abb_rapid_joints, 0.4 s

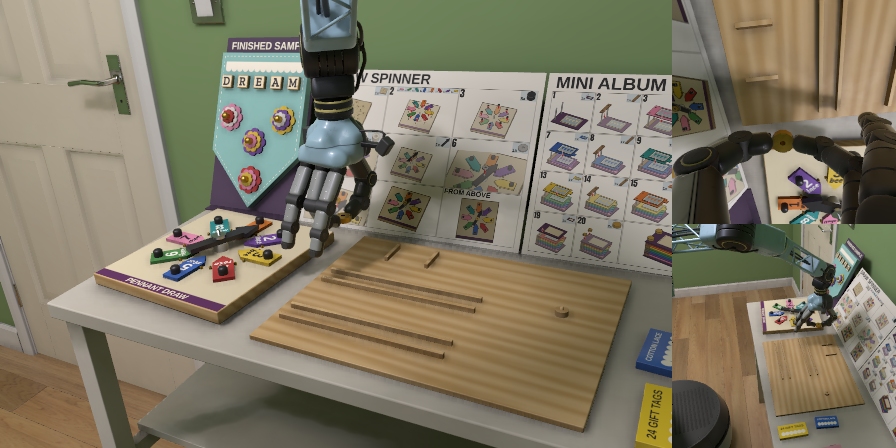R joints 48 72 50 87 -64 54 -138, 769 -210 70, -1 0 -100, -95 30 1, 22, tips 0 -25 157, 30 103 172, 0 20 160, -30 100 174. Torso joints 638. Camera -135 -589 495, 84 36 -40, 36 -93 -8
MoveAbsJ [47.6,71.8,50.0,87.4,-64.5,54.1,-138.2], vmax, fine, tool0;
g_MoveTo 22.5;
Set_thumb [0.0,-25.4,157.5];
Set_index [30.3,103.2,172.4];
Set_middle [0.0,20.3,159.7];
Set_ring [-30.3,100.3,173.7];
Set_torso [638.0];

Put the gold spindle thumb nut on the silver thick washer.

MoveAbsJ [43.4,68.0,51.6,97.5,-66.6,52.5,-132.8], vmax, fine, tool0;
g_MoveTo 7.9;
Set_thumb [0.0,-22.5,156.3];
Set_index [30.3,99.8,174.0];
Set_middle [0.0,16.2,158.0];
Set_ring [-30.3,100.1,173.0];
Set_torso [637.0];
